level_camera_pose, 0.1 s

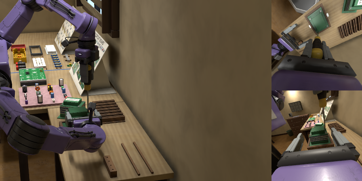R -194 668 1529, -27 0 96, 96 0 27, 94. L -180 547 1611, -1 100 0, 43 0 90, 31. Base. Camera 1591, 1 35 94, 100 -2 0
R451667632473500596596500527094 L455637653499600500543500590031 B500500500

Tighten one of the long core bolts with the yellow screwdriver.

L456637653500600500485500599000
